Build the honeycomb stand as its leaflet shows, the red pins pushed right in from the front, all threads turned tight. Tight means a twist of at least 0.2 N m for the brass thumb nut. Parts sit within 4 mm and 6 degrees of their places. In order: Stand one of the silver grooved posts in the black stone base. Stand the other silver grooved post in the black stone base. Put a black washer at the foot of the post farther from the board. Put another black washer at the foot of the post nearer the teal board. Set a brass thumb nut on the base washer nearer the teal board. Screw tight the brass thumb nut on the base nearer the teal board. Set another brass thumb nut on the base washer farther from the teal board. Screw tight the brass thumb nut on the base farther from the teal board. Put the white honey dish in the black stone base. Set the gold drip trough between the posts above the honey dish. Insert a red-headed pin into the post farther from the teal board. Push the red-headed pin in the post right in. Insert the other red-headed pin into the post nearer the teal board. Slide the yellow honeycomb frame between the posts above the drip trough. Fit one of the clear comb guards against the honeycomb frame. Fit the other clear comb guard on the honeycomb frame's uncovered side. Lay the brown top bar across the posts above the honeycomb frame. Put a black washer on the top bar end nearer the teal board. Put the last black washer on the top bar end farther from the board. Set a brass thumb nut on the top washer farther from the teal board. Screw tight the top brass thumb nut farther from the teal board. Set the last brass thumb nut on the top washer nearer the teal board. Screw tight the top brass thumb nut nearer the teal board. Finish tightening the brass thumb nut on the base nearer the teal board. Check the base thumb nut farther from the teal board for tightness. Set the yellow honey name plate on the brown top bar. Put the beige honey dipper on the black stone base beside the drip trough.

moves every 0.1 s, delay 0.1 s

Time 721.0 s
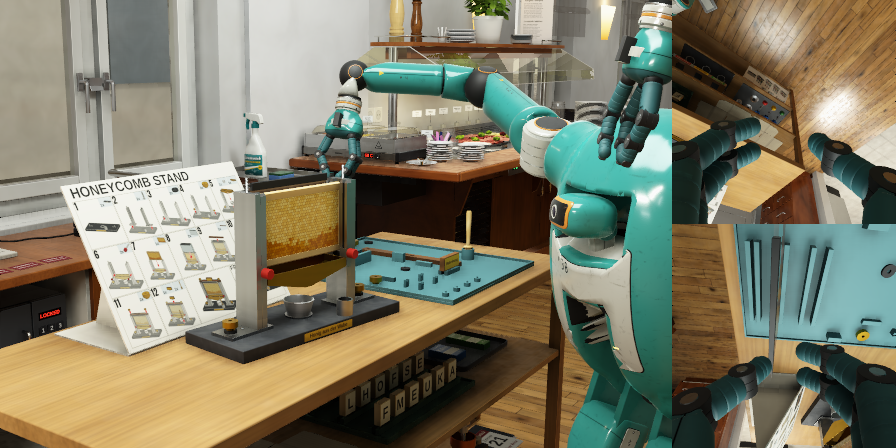C512 R500572742478593469584501445019t500481646i512518646m488518646e586523750 L589534514473596498498497400038t500528646i512473646m488473647e665517495

R498513498500502499500
R499504499
hold
R500500500
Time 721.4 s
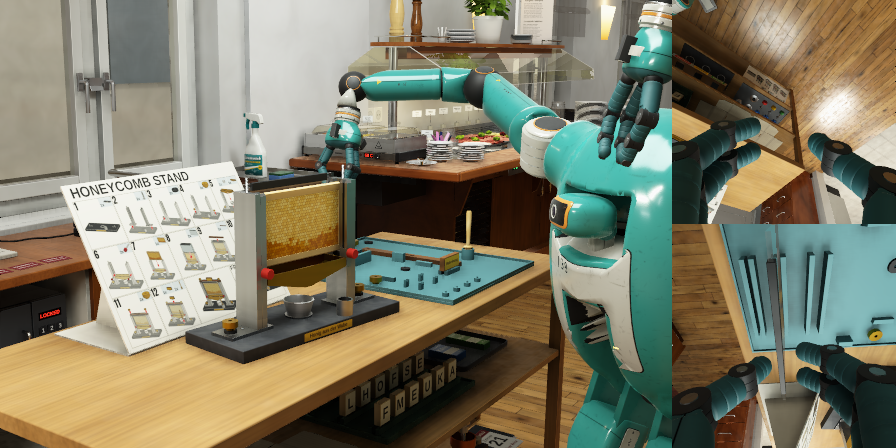C512 R499577742478593469582500442019t500481646i512518646m488518646e585523750 L589534514473596498498497400038t500528646i512473646m488473647e665517495

hold
R496497499
R493495499
R495496499500501500500
hold
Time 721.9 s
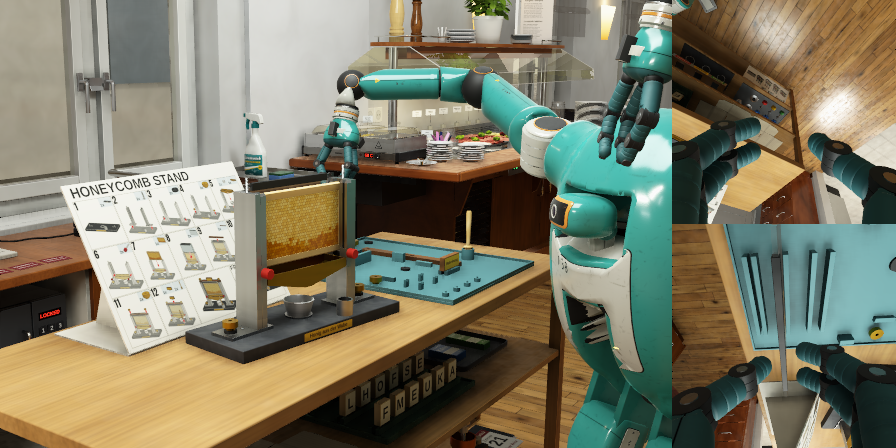C512 R497575742478593469582500442019t500481646i512518646m488518646e583523749 L589534514473596498498497400038t500528646i512473646m488473647e665517495

R500500500500500500500
hold
R500502500
R499508498
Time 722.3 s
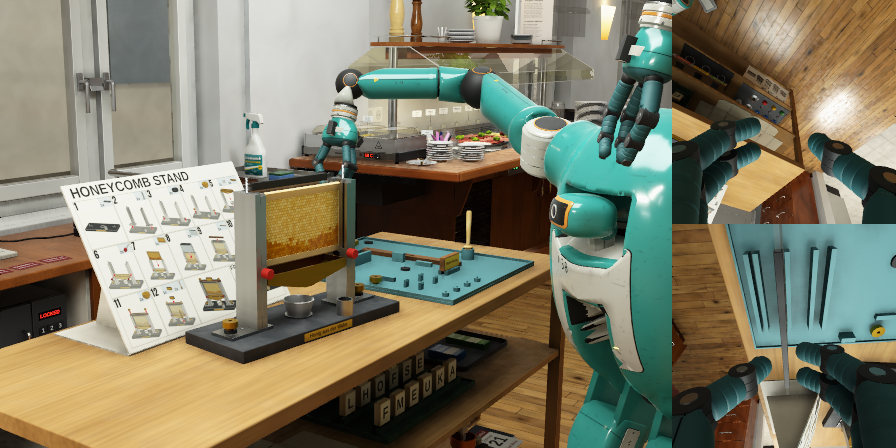C512 R497575742478593470581500442019t500481646i512518646m488518646e583523749 L589534514473596498498497400038t500528646i512473646m488473647e665517495

R497516495
R495521493
R495523493
R495520494
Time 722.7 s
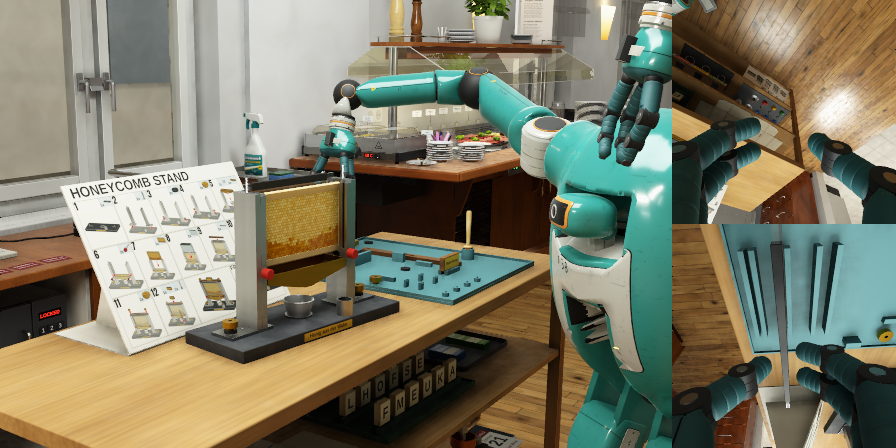C512 R495582740478593470581500442019t500481646i512518646m488518646e582523749 L589534514473596498498497400038t500528646i512473646m488473647e665517495

R496516495
R498508497
hold
R500500500
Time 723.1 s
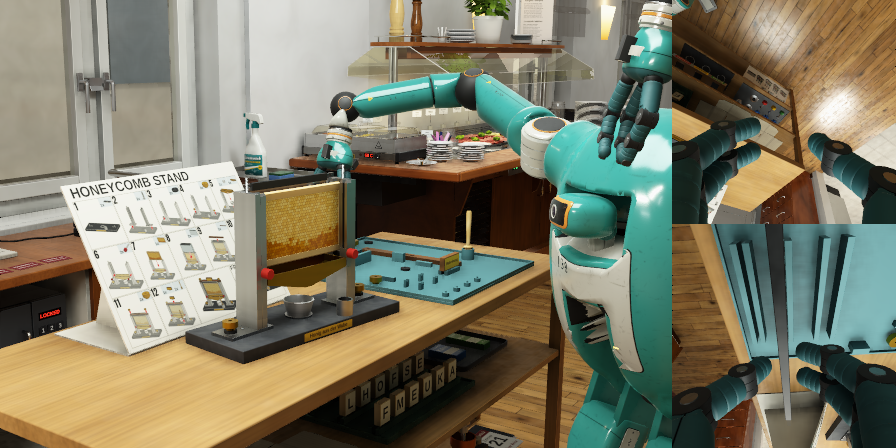C512 R494588738478593470581500442019t500481646i512518646m488518646e580524749 L589534514473596498498497400038t500528646i512473646m488473647e665517495

hold
Rt500505500i500496500m500496500
Rt500506500i500495500m500495500
Rt500506500
Rt500506500i500495500m500495500
Rt500506500i500495500m500495500
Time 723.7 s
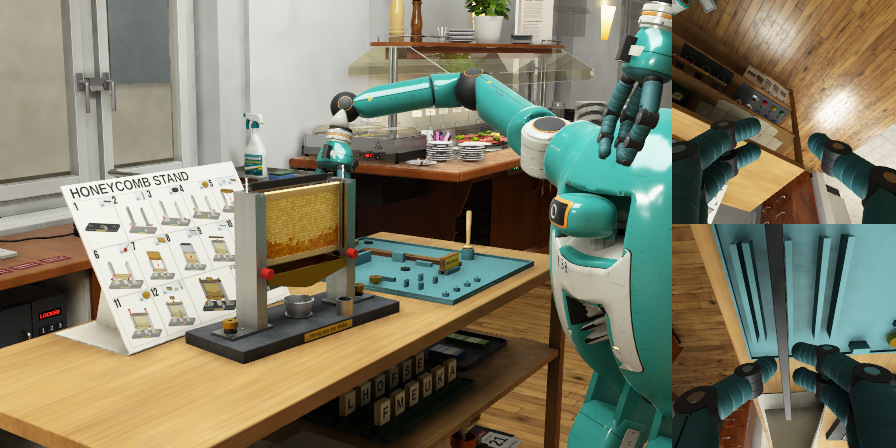C512 R494588738478593470581500442009t500487646i512513646m488513646e580524749 L589534514473596498498497400038t500528646i512473646m488473647e665517495

Rt500506500i500495500m500495500
Rt500501499i500499500m500499500
Rt500511495i500492497m500493497
Rt500520488i500485492m500485492
Rt500527483i500479489m500479489
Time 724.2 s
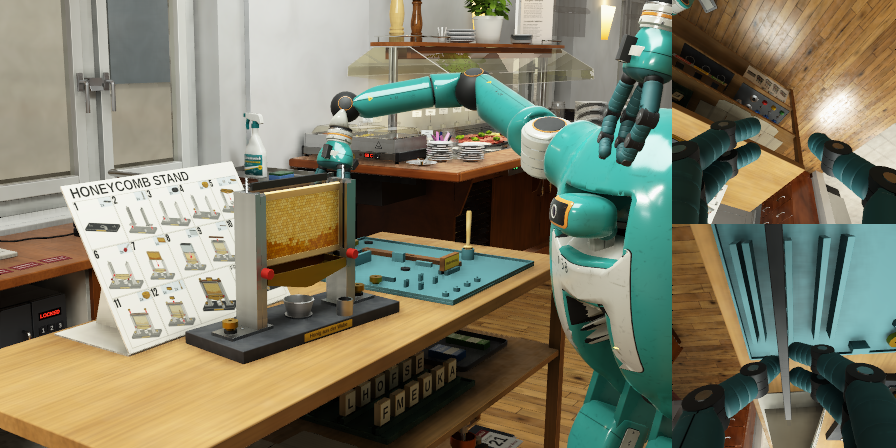C512 R494588738478593470581500442003t500491646i512511647m488510647e580524749 L589534514473596498498497400038t500528646i512473646m488473647e665517495

Rt500526484
hold
Rt500525485
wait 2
R500488500
R500476498
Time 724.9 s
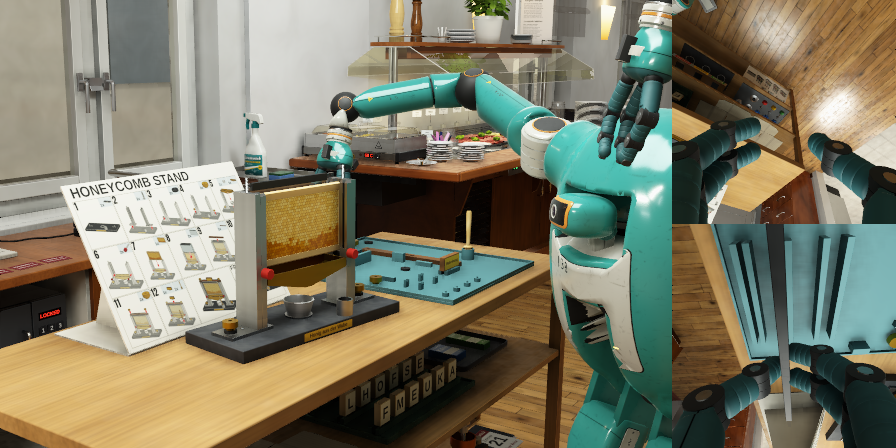C512 R494588738479593470581500442001t500492645i512510646m488510646e580524749 L589534514473596498498497400038t500528646i512473646m488473647e665517495

R500467488
R499463476
R499462467500501500500
R499463462501502500500
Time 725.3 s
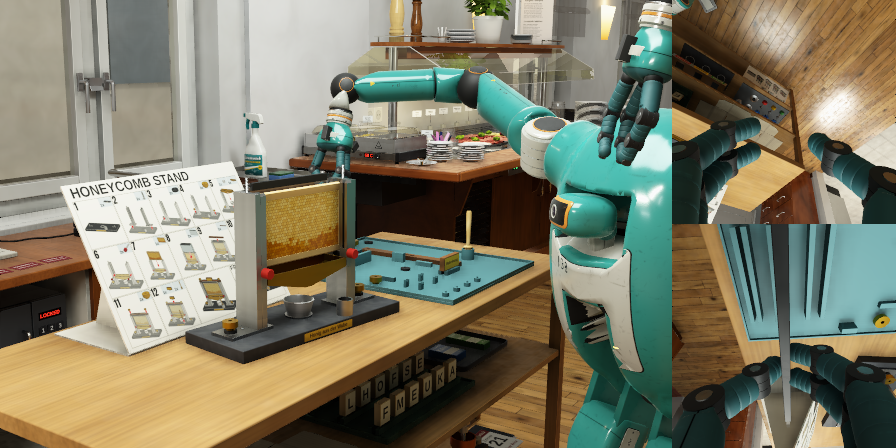C512 R494573731478593470581500442001t500492645i512510646m488510646e581522748 L589534514473596498498497400038t500528646i512473646m488473647e665517495

R499464461
R499464460500501501500
R498464460
R498464461500502500500
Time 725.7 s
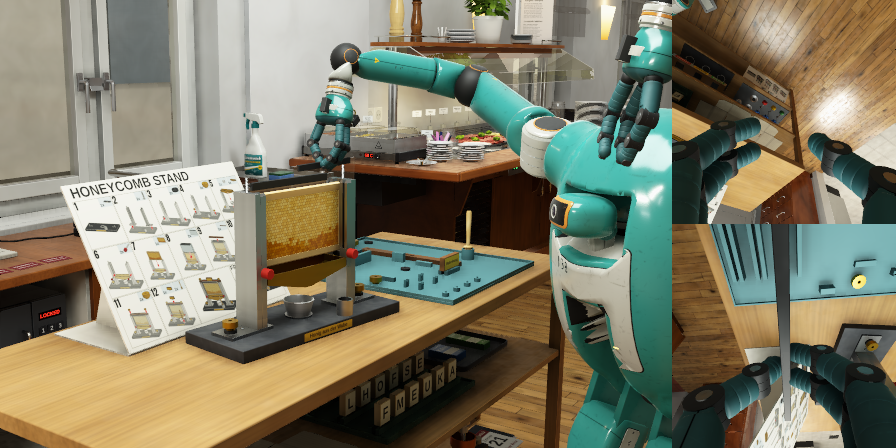C512 R494559715477593471580501440001t500492645i512510646m488510646e578522747 L589534514473596498498497400038t500528646i512473646m488473647e665517495

R499464461
R499464461500501500500
R499463460500502500500
R499464460e471494478
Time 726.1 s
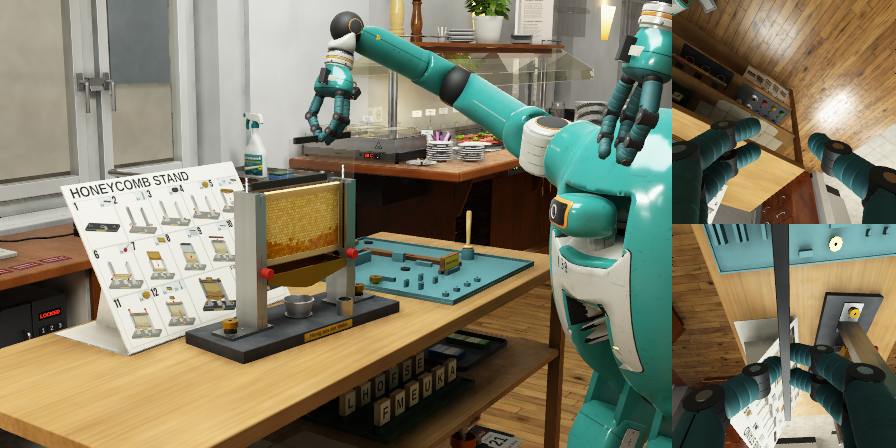C512 R494543698477593472579501439001t500492645i512510646m488510646e568522742 L589534514473596498498497400038t500528646i512473646m488473647e665517495

R499464460500501500500
R499463460500501501500
R499465461500502501500
R499465460
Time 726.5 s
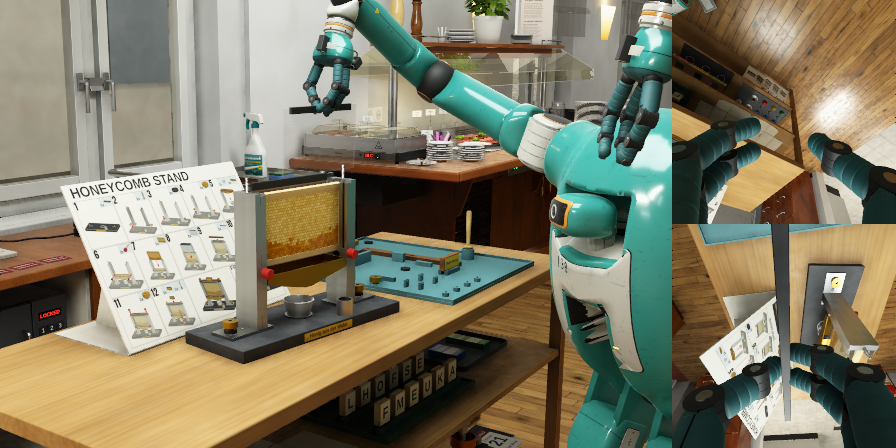C512 R493527681476593472578501437001t500492645i512510646m488510646e555519731 L589534514473596498498497400038t500528646i512473646m488473647e665517495

R499469457500501500500
R499475453501501500500e484479463
R499483450501502500500e491478464 Le501500500
R499489449e494480466
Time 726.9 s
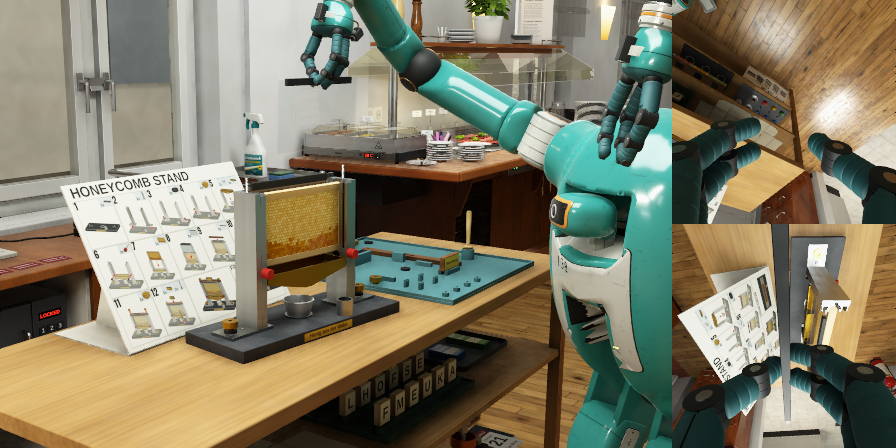C512 R493512659475593473576502435001t500492645i512510646m488510646e545508711 L589533514473596498498497400038t500528646i512473646m488473647e665517495

R498499448500501500500e490489466
R499496447499501502500e492489465
R500499447500502501500
R500501448
